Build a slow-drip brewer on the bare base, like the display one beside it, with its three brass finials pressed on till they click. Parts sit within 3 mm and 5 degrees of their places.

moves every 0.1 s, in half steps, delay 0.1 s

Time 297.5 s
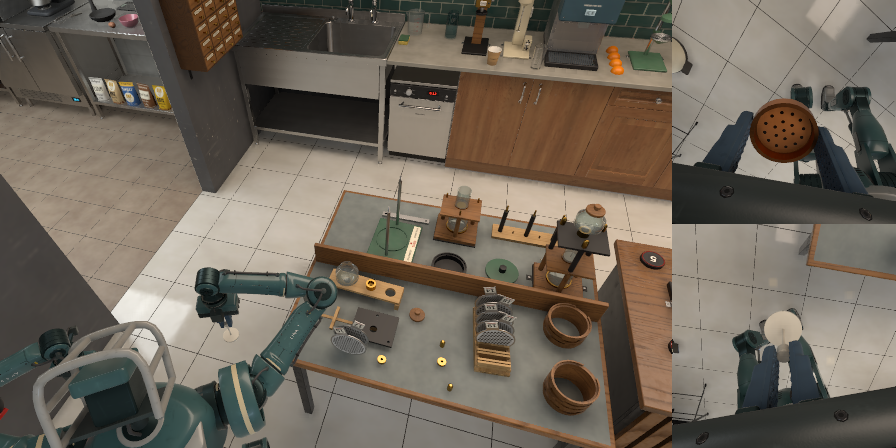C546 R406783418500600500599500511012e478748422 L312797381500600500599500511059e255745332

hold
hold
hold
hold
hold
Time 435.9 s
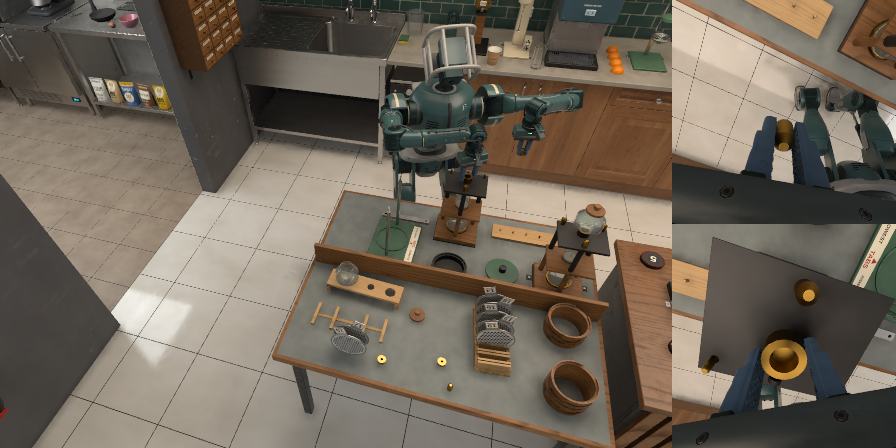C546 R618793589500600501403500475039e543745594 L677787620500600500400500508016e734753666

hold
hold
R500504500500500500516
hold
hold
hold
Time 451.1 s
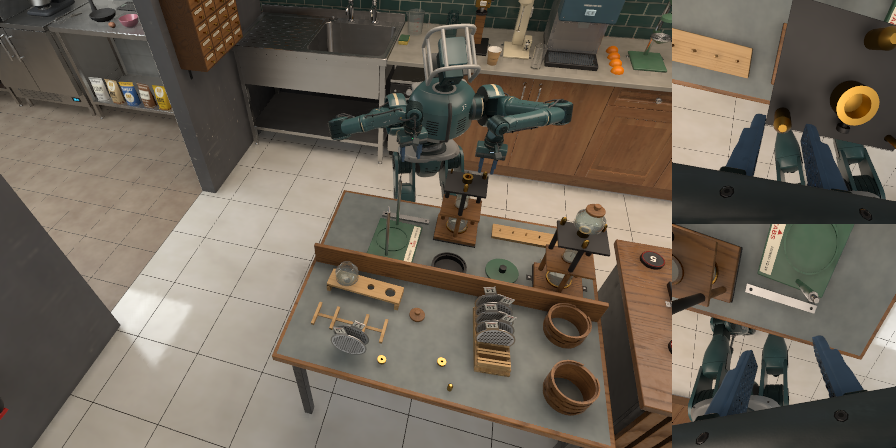C546 R561778606500600500403500475055e490747617 L635788593499600500404499528036e704741624

hold
hold
L500512500
L502526500
L502532500
L500528500500500498500
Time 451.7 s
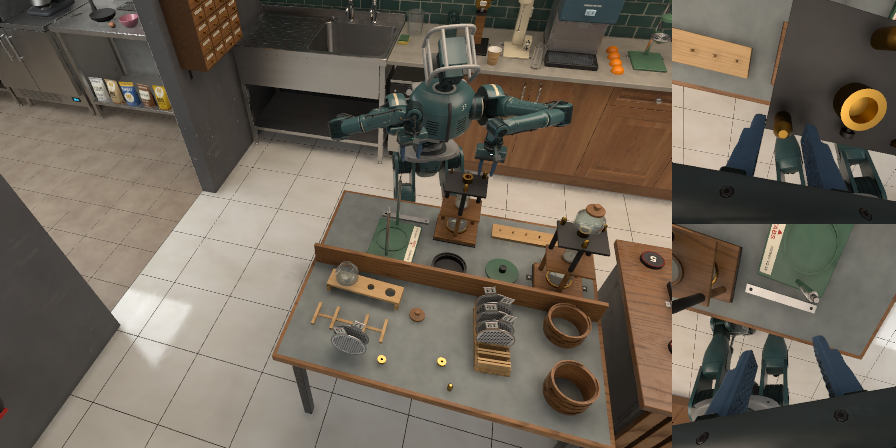C546 R561778606500600500403500475055e490747617 L635791593499600500404499528036e704742624

L500516500
hold
hold
L500500500498500500464
hold
L500500500500500500500
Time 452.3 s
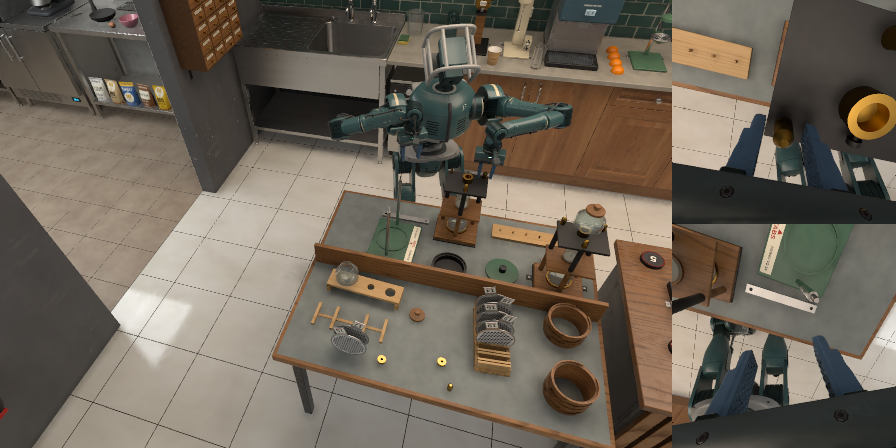C546 R561778606500600500403500475055e490747617 L635794593500600500404500527031e705744623

hold
hold
hold
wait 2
L500494500
L500488500
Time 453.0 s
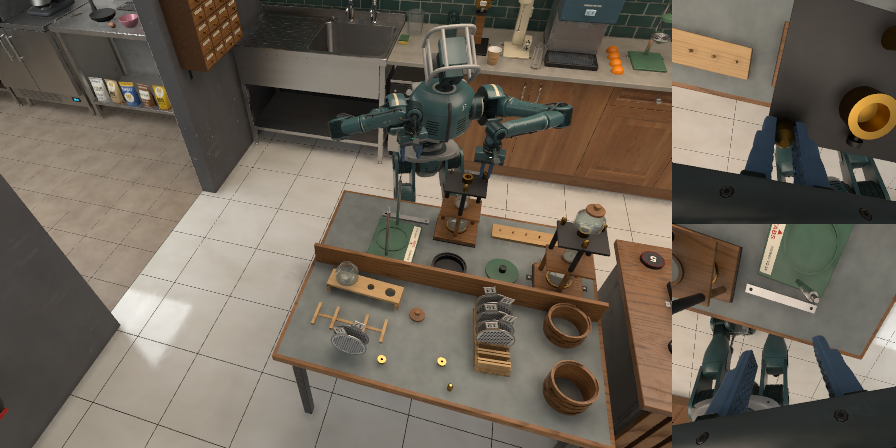C546 R561778606500600500403500475055e490747617 L635794593500600500404500527016e705744623

L500488500
hold
hold
hold
L500504500
L500512500
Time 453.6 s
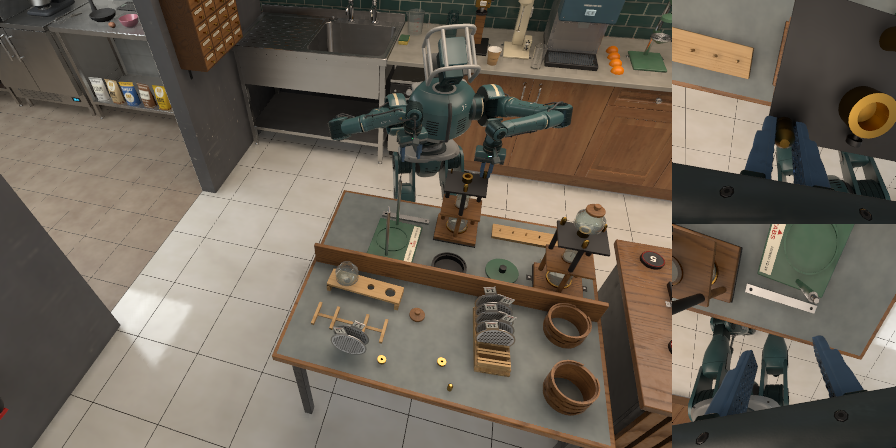C546 R561778605500600500403500475055e490747617 L635793593501600500404501528016e704743623

L500508500
L500498500500500500516
hold
hold
hold
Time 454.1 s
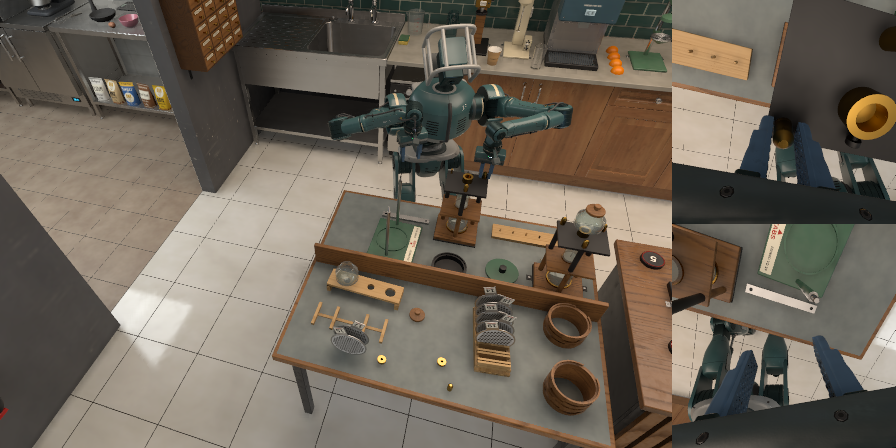C546 R561778605500600500403500475055e490747617 L635794593500600500404500527026e705744623

L500494500e500490502
L500474500e497478506
L502448502e495474508
L504424504e497470512
L511416511e500466516
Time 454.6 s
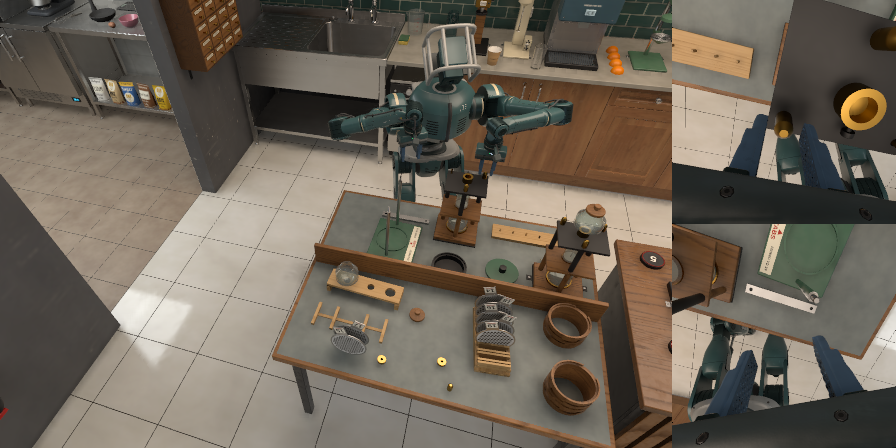C546 R561778606500600500403500475055e490747617 L635788593500600500404500527032e704740624

L535442534
L559476556500498500500
L569500569
L569508569502498500500
L564510563502498500500
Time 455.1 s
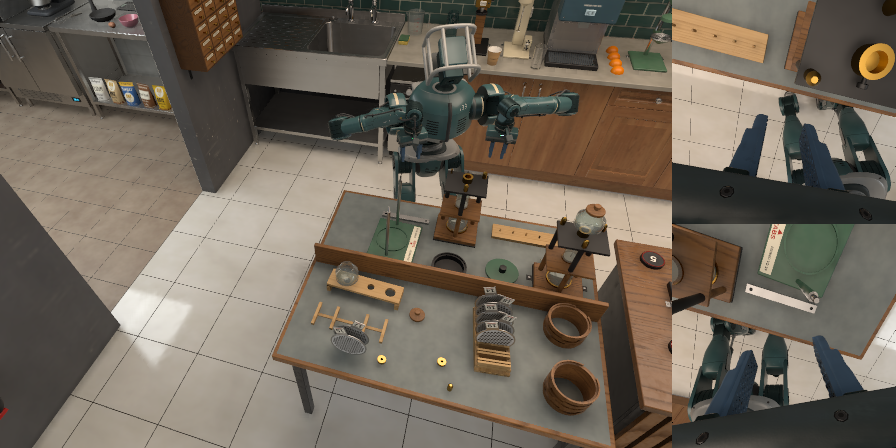C546 R561778606500600500403500475055e490747617 L648776606500600499404500527032e717739638

L555510554502498500500e548518563
L540508542502498500500
L527504527
L513502513
L504502504
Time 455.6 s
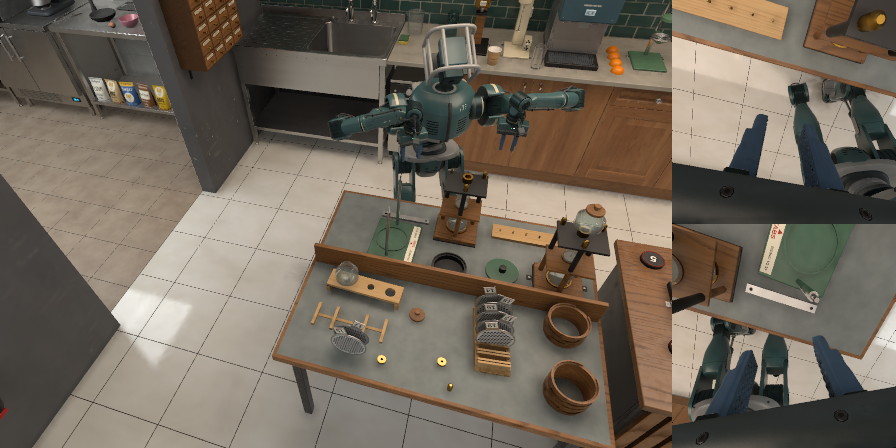C546 R561778606500600500403500475055e490747617 L659778617499600500403499525032e725743649

hold
hold
B500499499
B499497494
B499494487
B498490480
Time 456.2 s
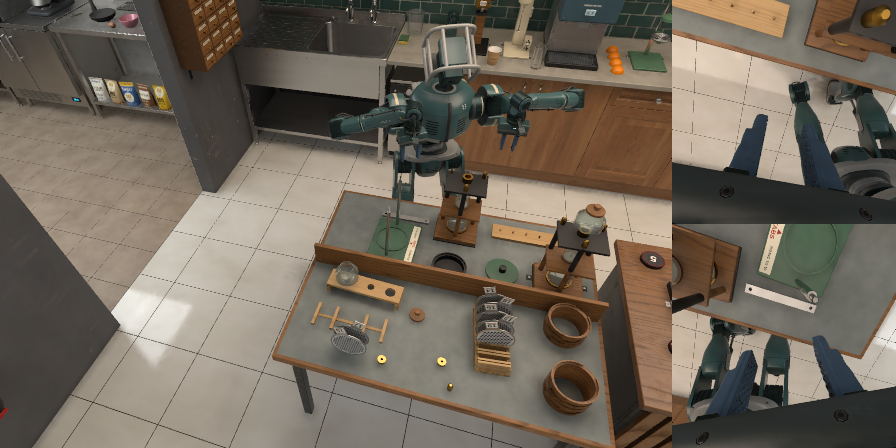C546 R560778606500600500403500475055e489747618 L659778617499600501403499526032e725743649

B497487474
B496484468
B495481462
B495477456
B494475450
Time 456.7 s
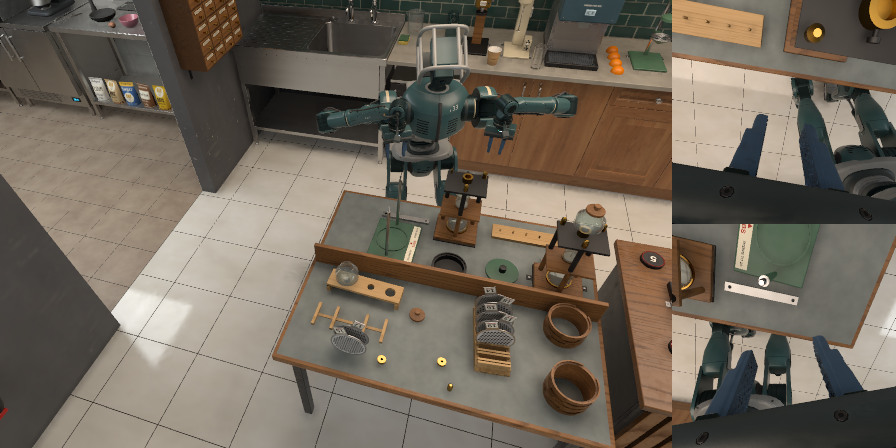C546 R544778612500600500401500486055e475747631 L644778612499600501407499536032e712743637

B493473445
B492471441
B492468437
B492466433
B491465429
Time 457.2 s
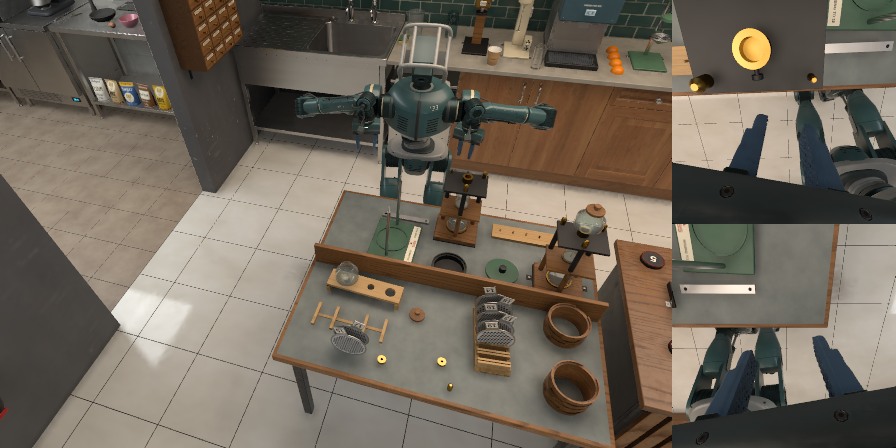C546 R513778628500600500400500507055e450747662 L611778608499600501416499555032e684743617

B490464427
B490463425
B490463424
B489462423
B489462423
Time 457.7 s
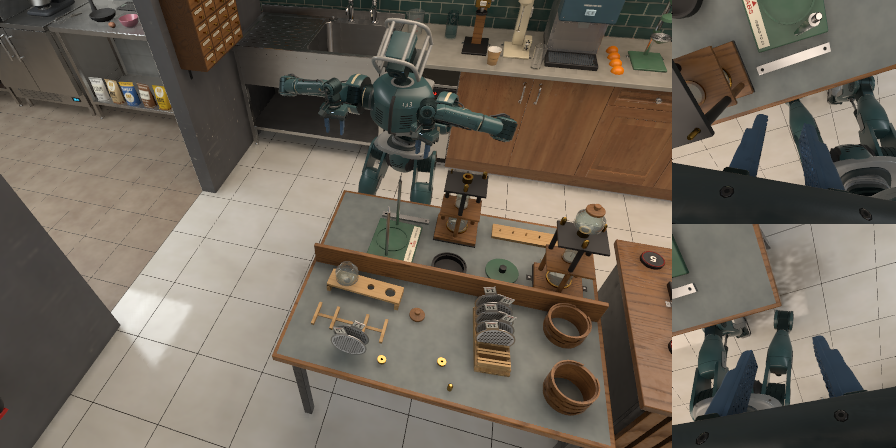C546 R480778659500600500406500535055e429747709 L568778612500600501435499576032e641743601

B489462423
B490462424
B490463425
B491464428
B491466430
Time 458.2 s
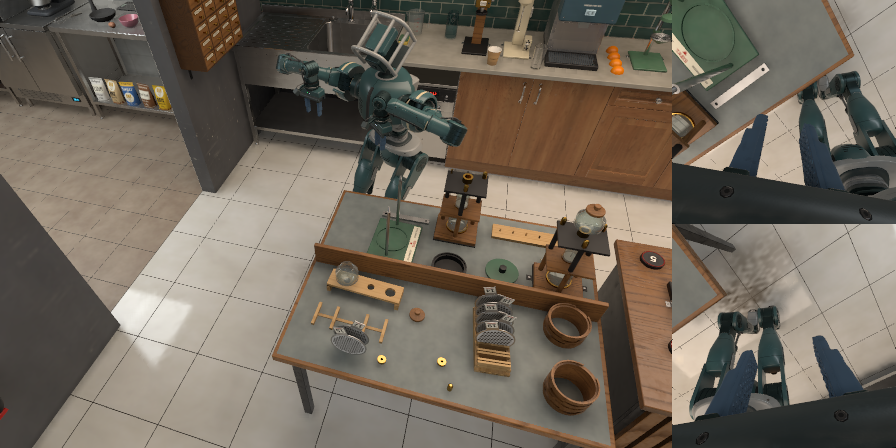C546 R456778700500600500420500560055e421747763 L527778630500600501459499591032e593743598

B491467433
B492469437
B493471442
B493473446
B494475451
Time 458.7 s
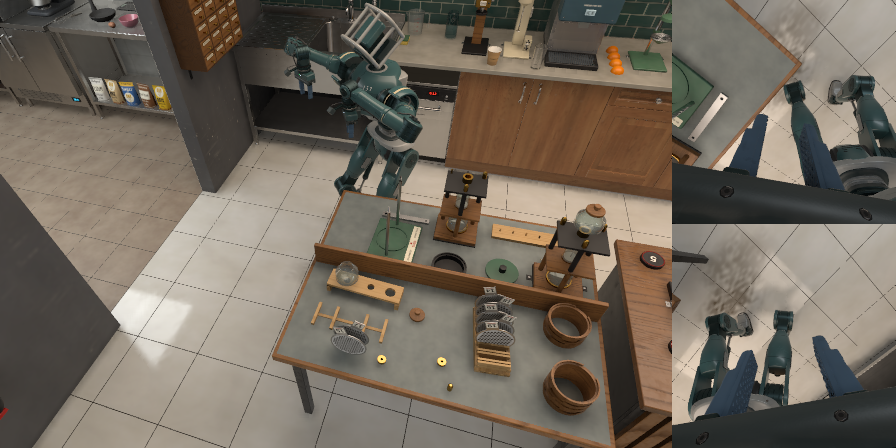C546 R446778739500600500437500578055e428747808 L497778653500600501483499599032e554743606

B495478456
B495481462
B496485469
B497488475
B498491481
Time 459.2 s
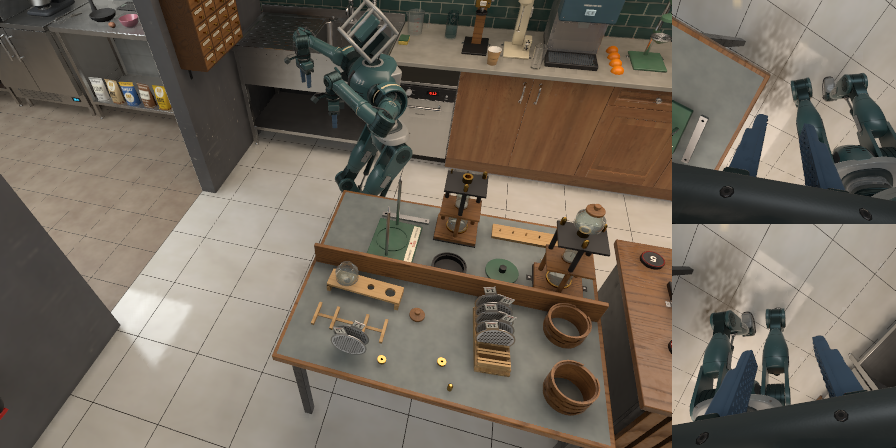C546 R444778765500600500450500587055e437747836 L482778672500600501499499600032e530743617

B499494488
B500497495
hold
hold
hold
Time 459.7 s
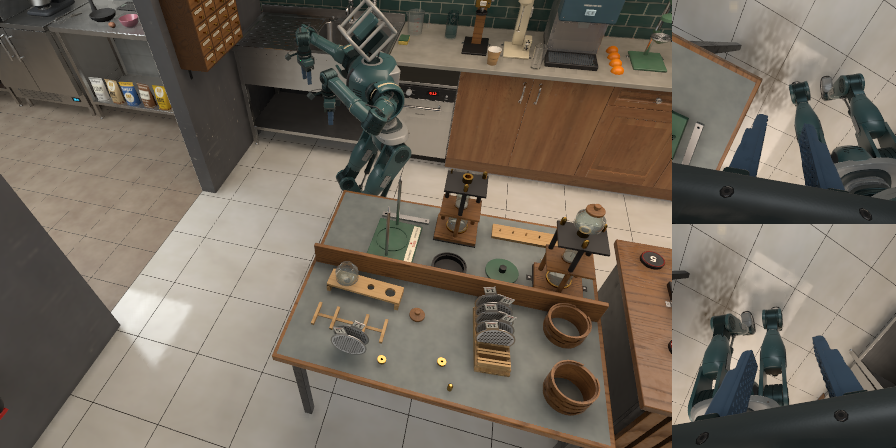C546 R445778771500600500454500589055e440747843 L478778677500600501503499600032e524743620

hold
hold
B503500501
B506499503
B510499506
B513499508
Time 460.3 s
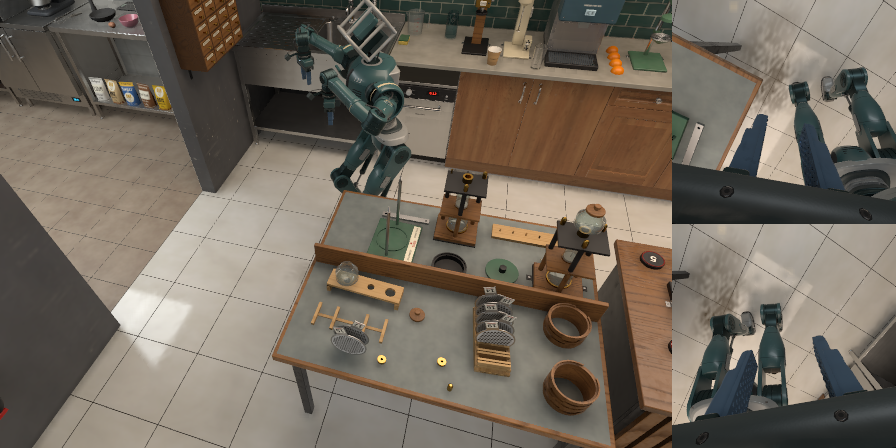C546 R443778770500600500454500589055e439747842 L477778677500600501503499600032e524743620

B517499509
B520498511
B524498513
B527498515
B530498517
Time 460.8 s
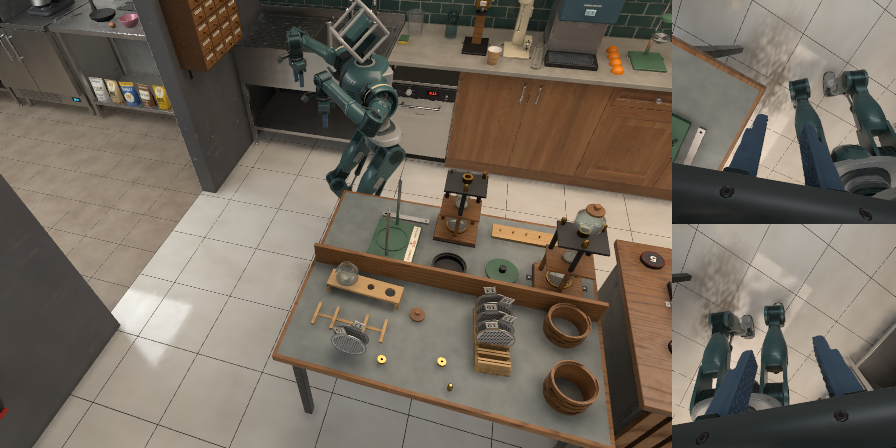C546 R433778764500600500450500587055e426747835 L471778672500600501499499600032e519743617

B533497519
B537497521
B540497523
B543497524
B545497525
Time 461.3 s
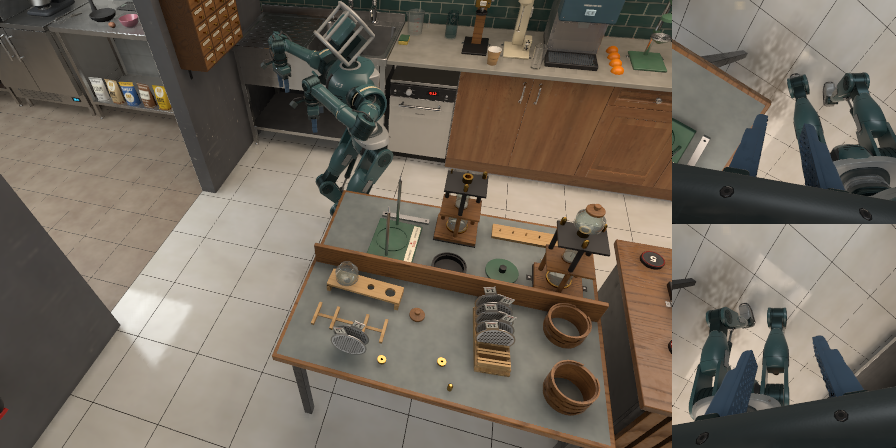C546 R412778750500600500443500582055e396747818 L457778661500600501490499600032e509743609

B548497527
B551497529
B554496530
B556496532
B558496533
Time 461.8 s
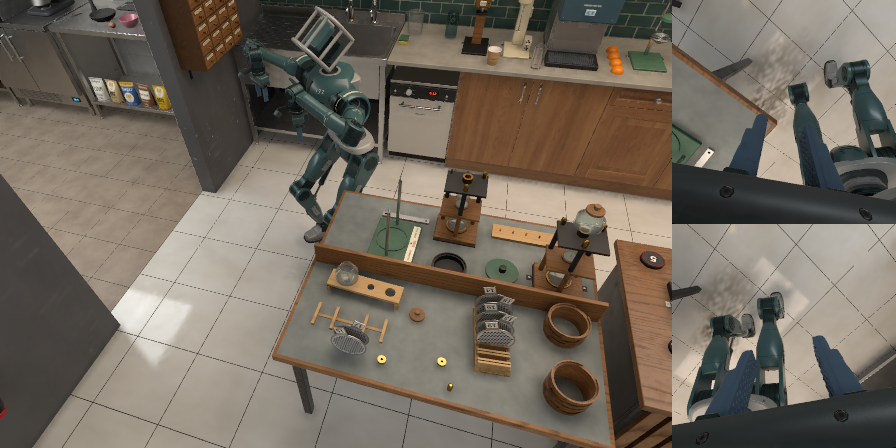C546 R389778731500600500435500576055e369747799 L443778647500600501481499598032e500743601

B561496534
B563496535
B565496537
B566496538
B568496538
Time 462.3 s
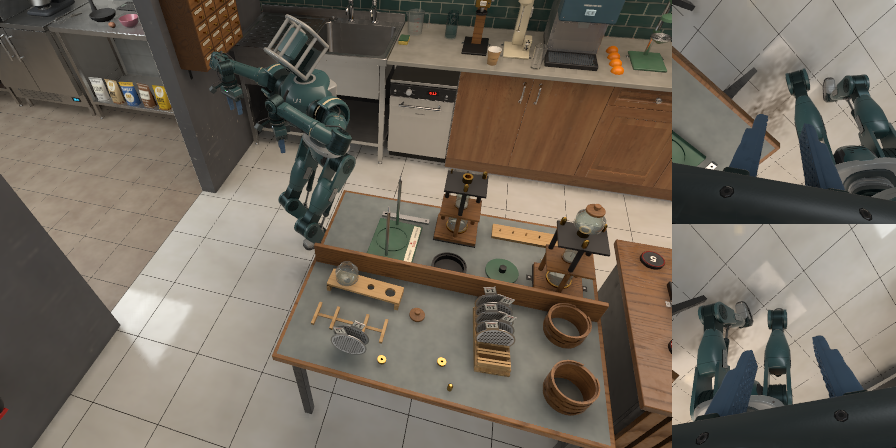C546 R361778702500600500426500567055e332747767 L425778625500600501468499595032e488743588

B570496539
B571496540
B572496541
B573496541
B574496541
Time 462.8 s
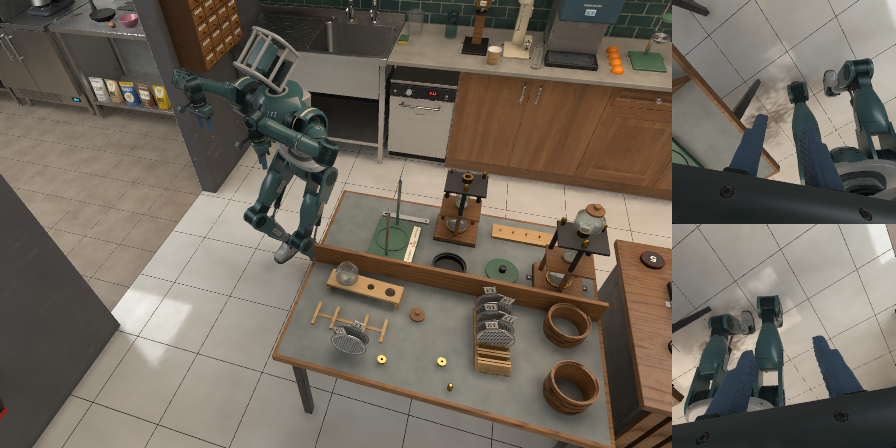C546 R334778664500600500417500555055e295747724 L409778598500600501454499589032e477743570

B575496542
B576496543
B576496543
B576496542
B576495542
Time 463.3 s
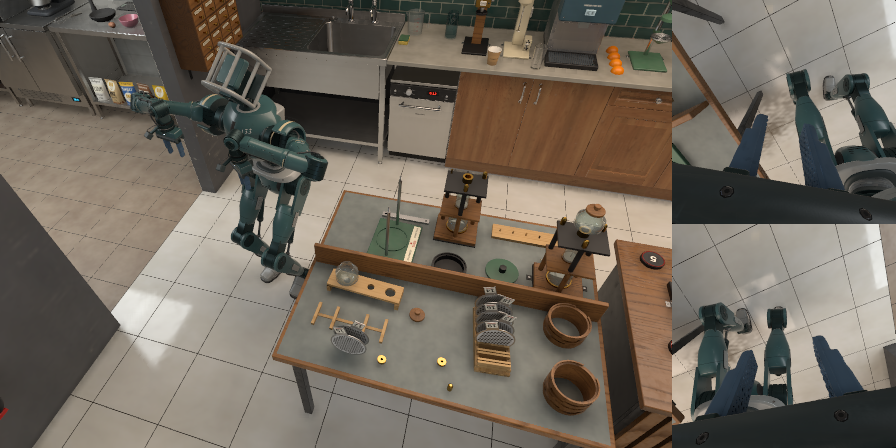C546 R311778619500600500409500541055e264747673 L396778566500600501441499580032e467743550

B576495543
B576496543
B575496543
B574496542
B574496541
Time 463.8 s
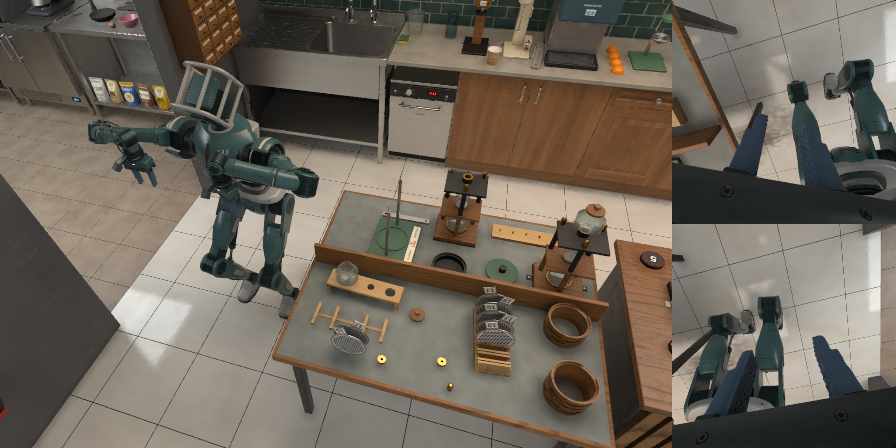C546 R296778572500600500403500526055e241747617 L388778533500600501428499570032e461743529

B573496541
B572496541
B571496540
B569496538
B567496538
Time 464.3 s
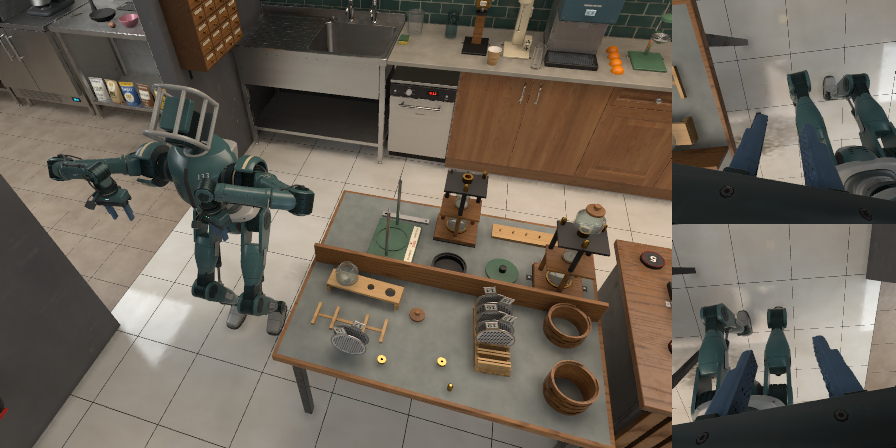C546 R289778524500600500401500511055e227747560 L386778500499600501418499558032e459743507

B566496537
B564496536
B562496535
B560496534
B557496532
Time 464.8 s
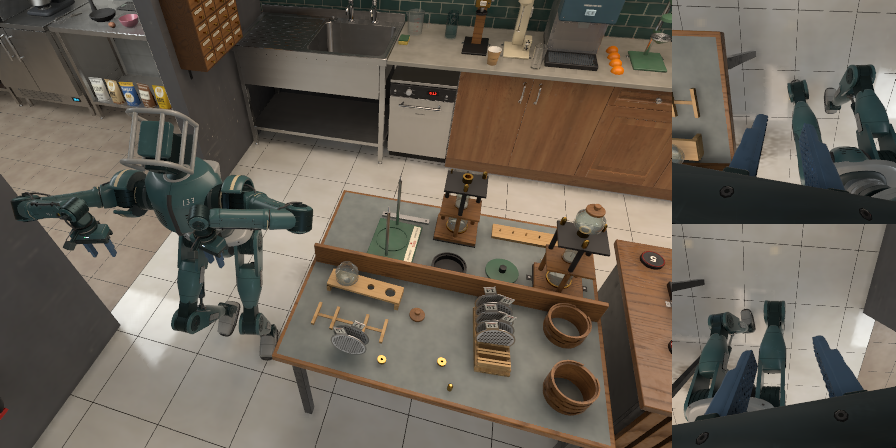C546 R289778481500600500400500497055e223747508 L388778471499600501411499546032e460743488

B555496531
B553497529
B550497528
B547497527
B544496525
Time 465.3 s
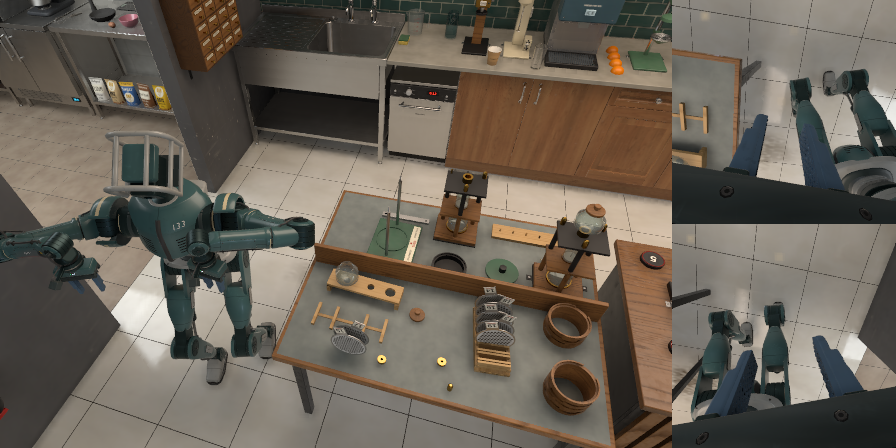C546 R294778445500600500401500485055e225747464 L394778447499600501406499535032e463743472

B541497523
B538497522
B535497520
B532497518
B529498516
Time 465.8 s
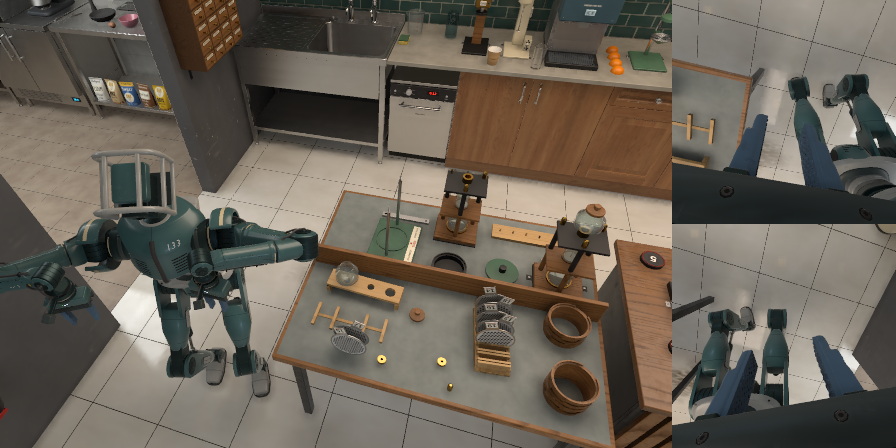C546 R300778419500600500403500476055e230747432 L399778429499600501404499527032e466743461

B526498514
B522498512
B519499511
B515499509
B512499507
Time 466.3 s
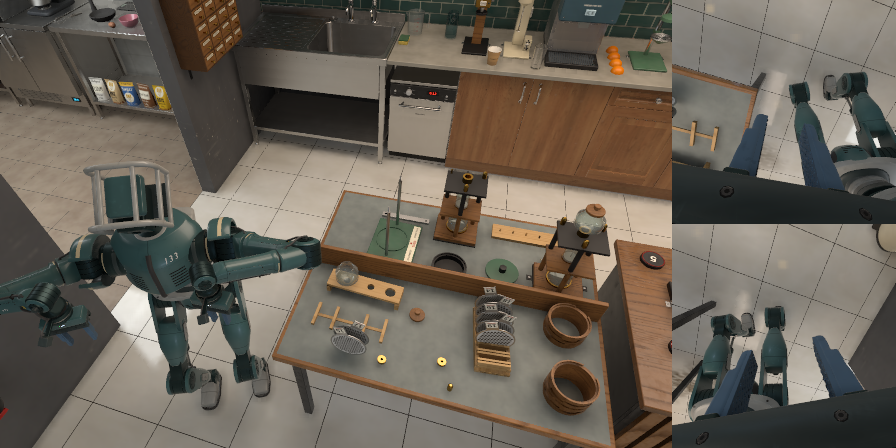C546 R305778404500600500404500471055e234747413 L403778419499600501402499522032e468743454

B508499504
B504499502
hold
hold
hold
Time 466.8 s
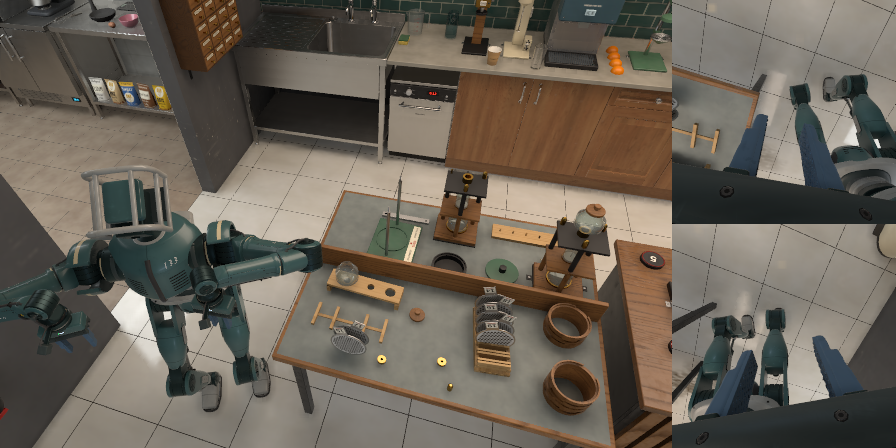C546 R306778399500600500405500470055e235747407 L405778416499600501402499520032e469743452

hold
hold
B502499502
B505498507
B510496513
B515495519
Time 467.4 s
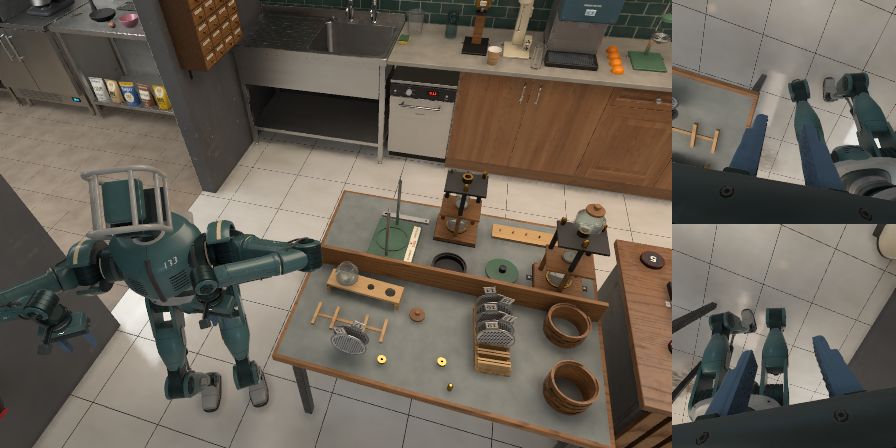C546 R307778398500600500405500469055e236747406 L405778416499600500402499519032e469743452

B519493525
B523492531
B527490537
B531489542
B535487547
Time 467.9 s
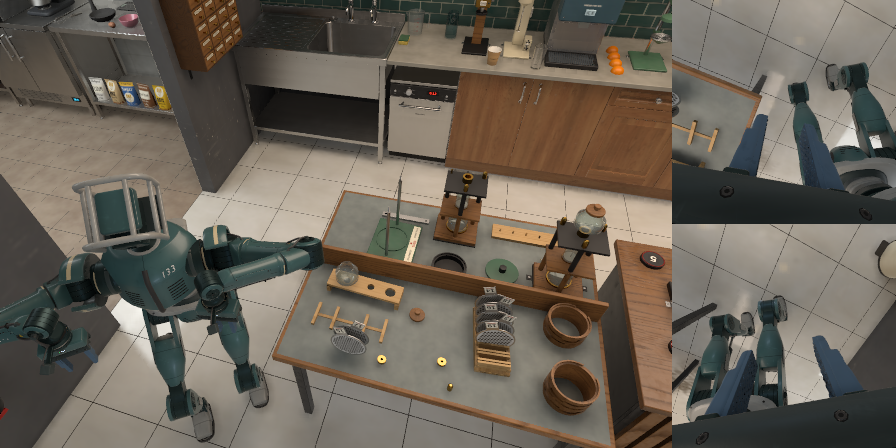C546 R314778384500600500409500460055e242747384 L410778411499600500400499509032e470743454

B540486551
B543486556
B546485561
B549484565
B552483568
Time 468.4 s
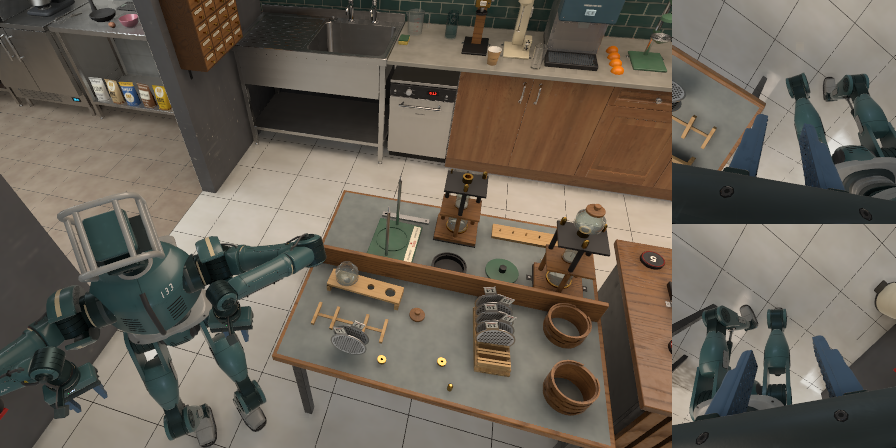C546 R332778357500600500419500442055e262747343 L420778403499600500401499489032e471743457

B555482572
B557482575
B559482578
B561481580
B563480582
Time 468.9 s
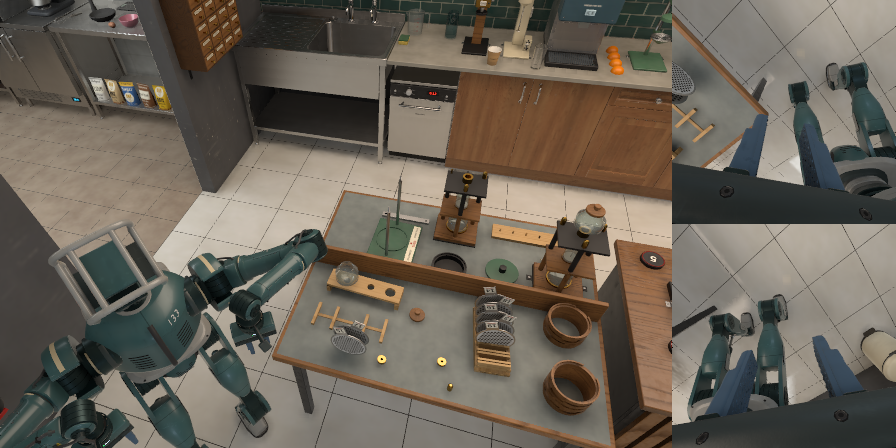C546 R365778327500600500438500422055e302747294 L437778396499600500407499462032e471743461

B564480583
B565480584
B565480585
B565480585
B565480585
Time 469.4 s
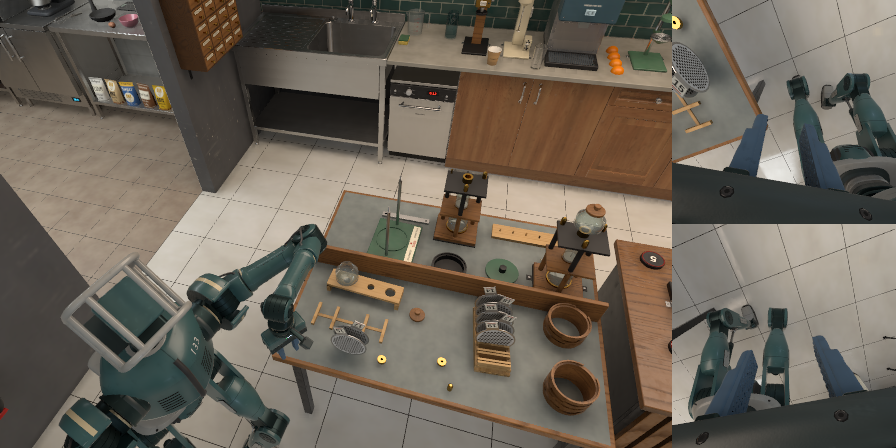C546 R411778306500600500465500406055e361747255 L458778394499600500424499435032e470743466

B565480585
B564481584
B562481582
B561481580
B559481578
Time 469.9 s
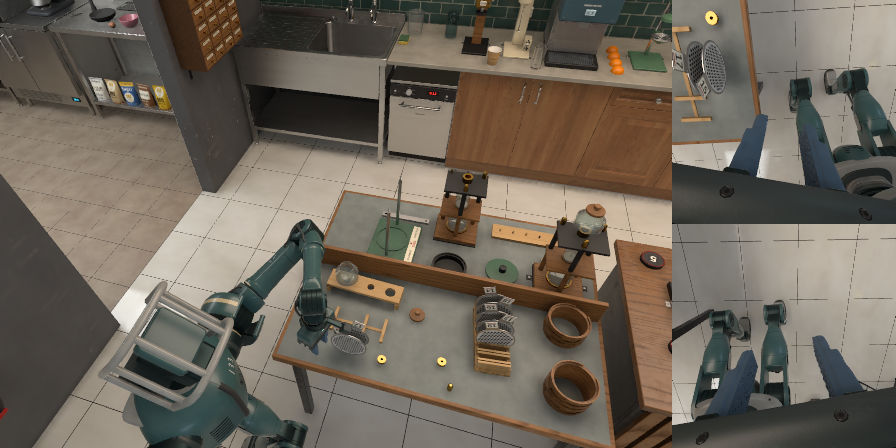C546 R462778300500600500497500400055e431747236 L479778399499600499448499414032e467743471

B557482575
B555482572
B553483569
B550484565
B546485561
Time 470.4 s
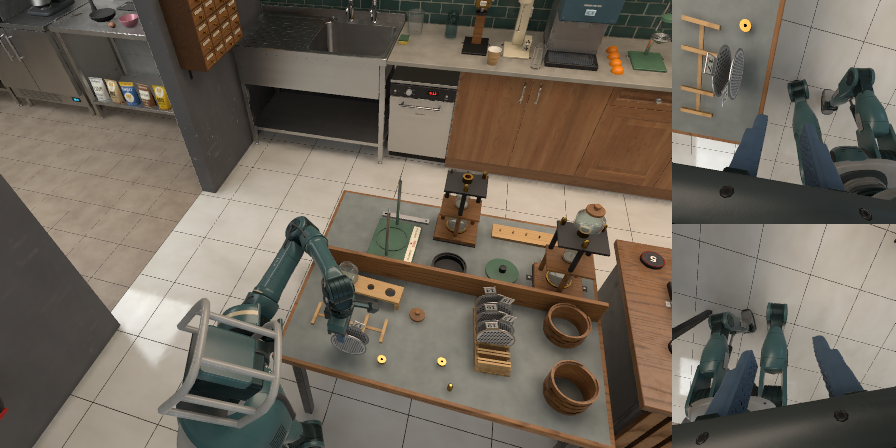C546 R507778309500600500525500403055e495747238 L495778408500600499474499403032e463743474

B542485556
B539486552
B536488547
B532489542
B528490537
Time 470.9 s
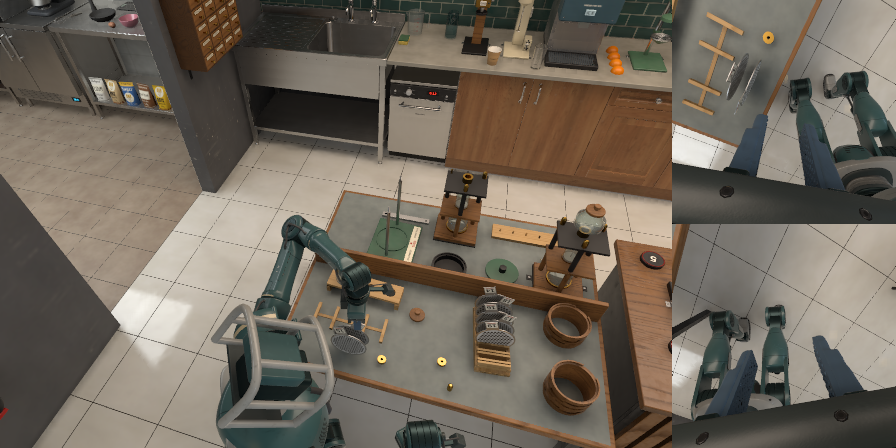C546 R537778323500600500544500410055e540747252 L505778418500600499495499400032e460743476

B523491531
B519493525
B514495520
B510496514
B506498508
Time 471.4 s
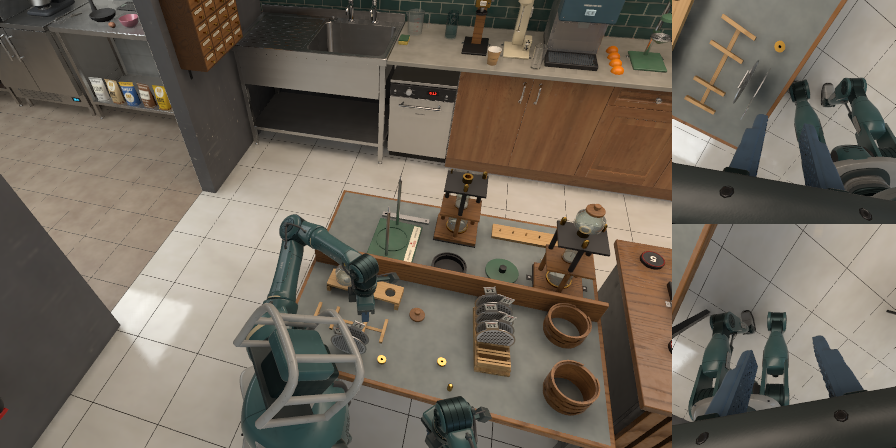C546 R552778333500600500554500416055e563747263 L510778424500600499506499400032e458743476

hold
hold
hold
hold
hold
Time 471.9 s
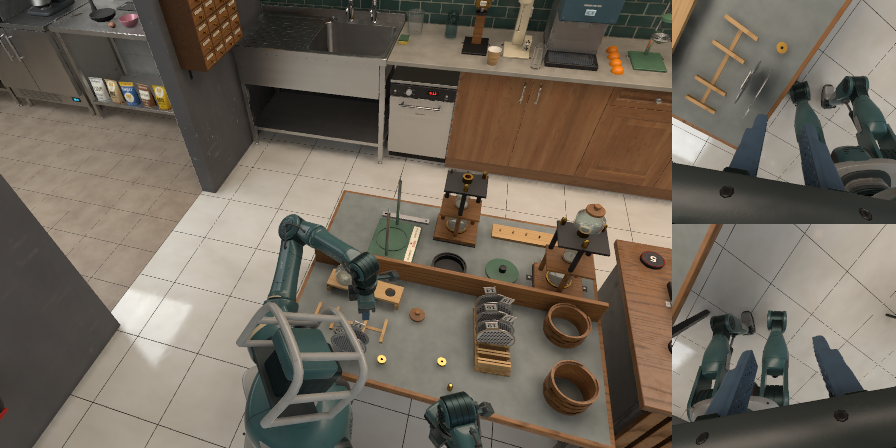C546 R553778335500600500555500417055e565747264 L510778425500600499508499400032e458743476

hold
hold
R509522519 L515522516500494500500
R517546543500502500497 L531546532500490500503
R526566563500504500500 L544566547500486500500
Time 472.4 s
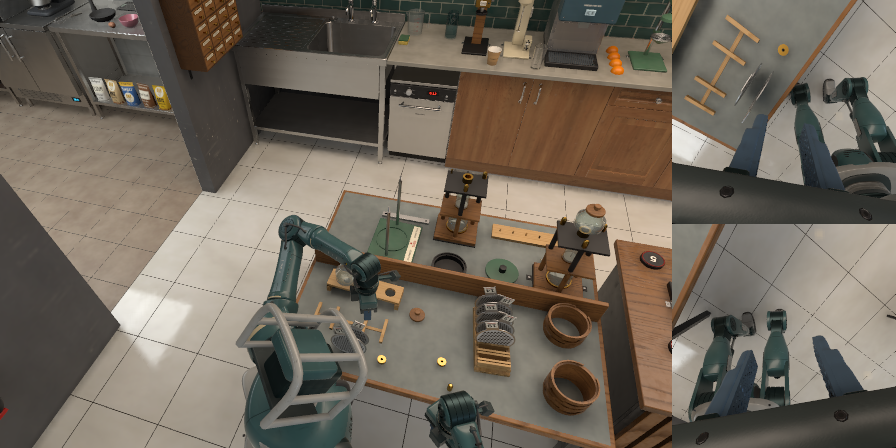C546 R555781337500600500555500417055e566747265 L512781426500600499511499401033e458744477

R529574571500504500500 L551574552500482500500
R531578571500504500500 L555578554500480500500
R530580573501504498500 L556580555501480498503e512526503
R530580573501504498500 L556580556501482498500
R532580574503504499496 L554578556501482498500
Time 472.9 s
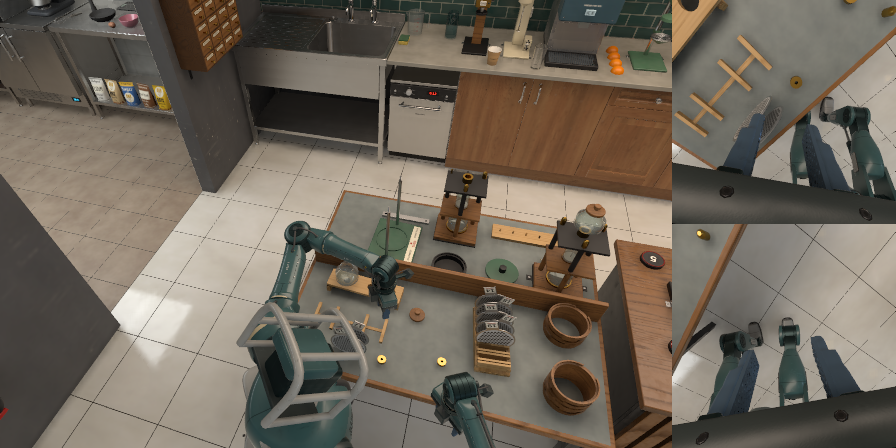C546 R562802357500600499552499415052e573754281 L526802441500600499527499404038e460753478

R532580574503504499500e512532569 L554580556503482499500
R532580574500504500500e509528572 L556580556503480499503
R531578576500504500500 L556580556501480498500
R531578576503504499497 L556580555501482498500
R530580573503504499500 L556578555500482500500
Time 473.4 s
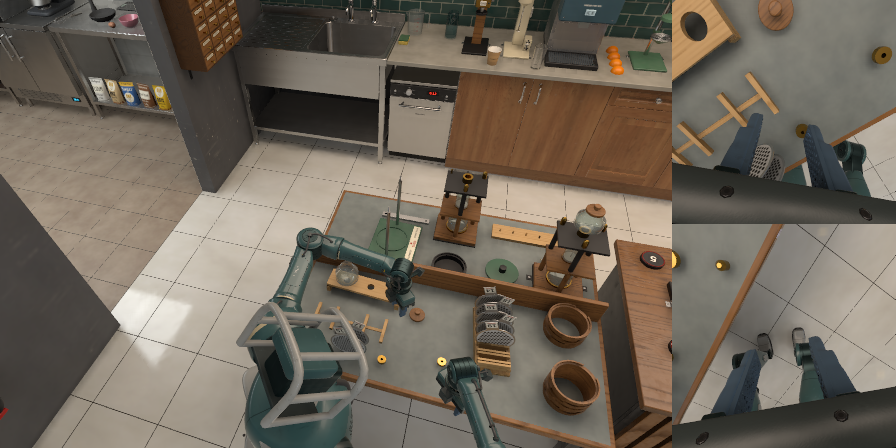C546 R570824377499600499549500413045e577763300 L541824456500600500544500410041e468760478

R532580574501504498500 L556578555500480500503
R532580574501506498500 L556580555501480498500
R530578573501504498497 L556578555501482498500
R530572569501504498500 L551572552501484498500
R527564561 L545564545501484498500
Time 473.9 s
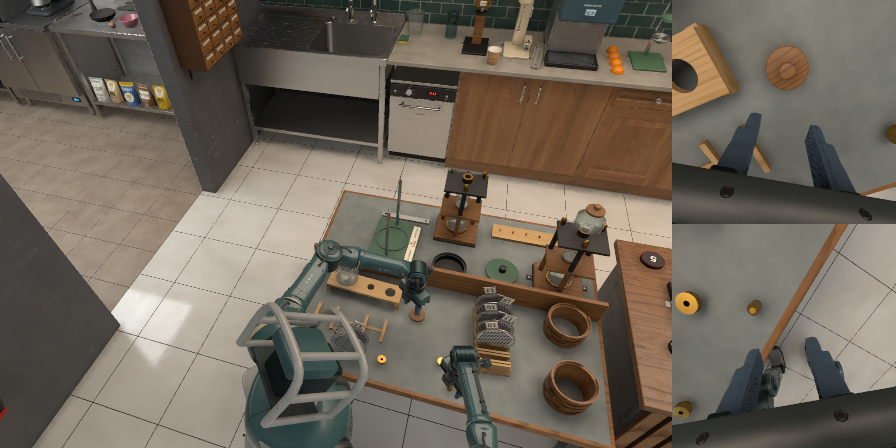C546 R578845397500600499545499411042e573776321 L556846470499600499558500419044e481770473

R520550547503502499500 L535548534501488498500
R514532531503502499500 L526532521501492498500
R509514515 L515514511
R502504505
R500500500500500500500
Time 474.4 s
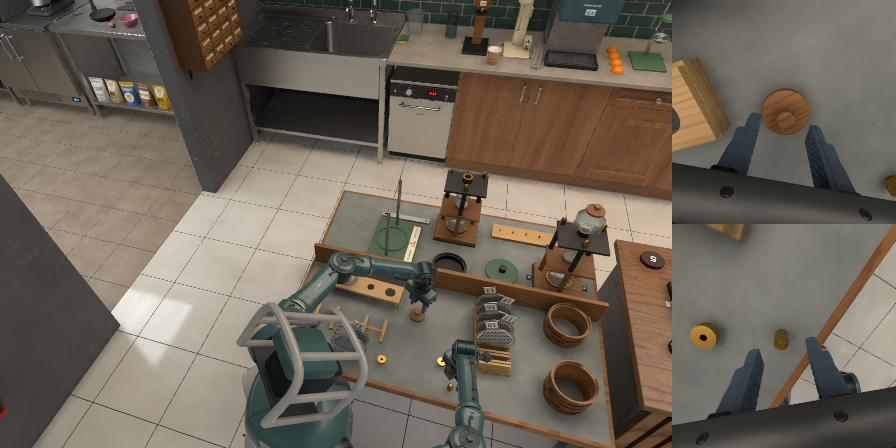C546 R582855406500600500543500410042e567783334 L562855477500600500565500424044e491778467

R500500500
hold
L501502498
L498518495
L498536490
L499548493500498500500
